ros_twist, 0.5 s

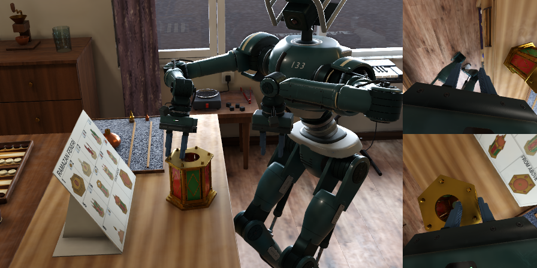R 530 -47 151, 33 24 -91, 60 -80 1, 37. L 338 192 197, 0 0 -100, 60 -80 0, 40. Base. Camera 1232 1194 880, -49 -76 -42, -83 56 -3

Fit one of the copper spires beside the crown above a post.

right_twist: {linear: {x: 0.000, y: 0.000, z: 0.006}, angular: {x: 0.00, y: 0.00, z: 0.00}}
right_gripper: {position: 0.049}
left_twist: {linear: {x: 0.000, y: 0.000, z: 0.000}, angular: {x: 0.00, y: 0.00, z: 0.00}}
left_gripper: {position: 0.040}
cmd_vel: {linear: {x: 0.000, y: 0.000}, angular: {z: 0.000}}
